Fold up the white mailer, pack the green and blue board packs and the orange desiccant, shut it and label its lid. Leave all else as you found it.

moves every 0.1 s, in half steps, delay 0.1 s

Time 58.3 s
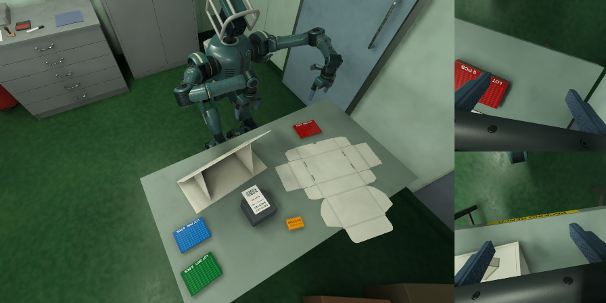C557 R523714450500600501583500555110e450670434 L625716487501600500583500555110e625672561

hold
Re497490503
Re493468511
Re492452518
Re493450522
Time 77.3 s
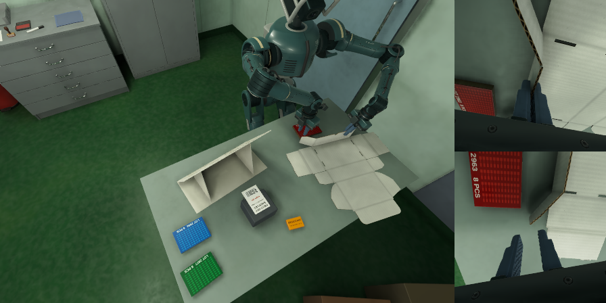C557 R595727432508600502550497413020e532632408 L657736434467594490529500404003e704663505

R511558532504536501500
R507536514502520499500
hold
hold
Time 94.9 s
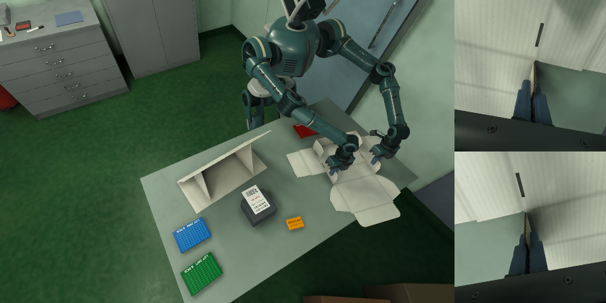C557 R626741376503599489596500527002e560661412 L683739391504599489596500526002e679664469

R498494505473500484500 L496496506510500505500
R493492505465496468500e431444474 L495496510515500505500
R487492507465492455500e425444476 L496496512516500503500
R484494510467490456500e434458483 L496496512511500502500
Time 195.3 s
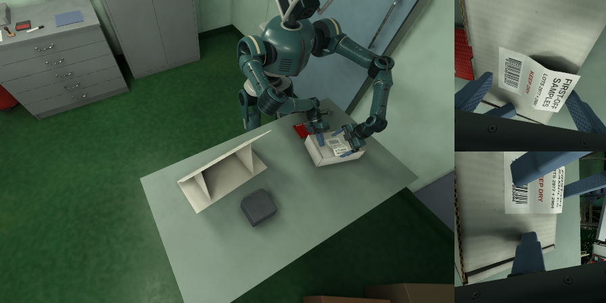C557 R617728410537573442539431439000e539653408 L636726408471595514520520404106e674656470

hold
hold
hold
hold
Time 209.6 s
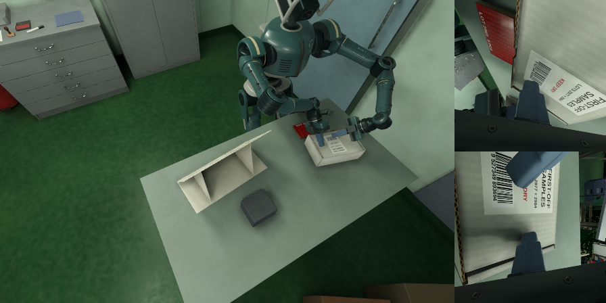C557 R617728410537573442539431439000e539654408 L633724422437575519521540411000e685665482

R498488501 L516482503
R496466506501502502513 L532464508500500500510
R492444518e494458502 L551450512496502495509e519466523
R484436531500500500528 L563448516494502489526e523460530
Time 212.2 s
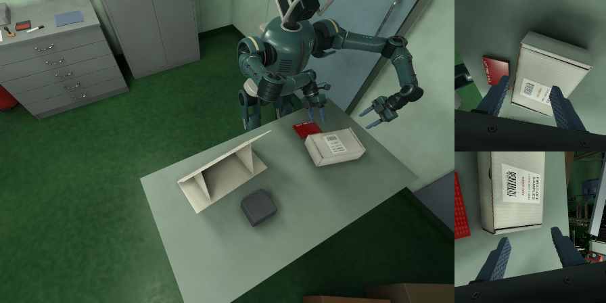C557 R608703427537573442539432438060e537637410 L665704428463592508523517404060e695649498

done
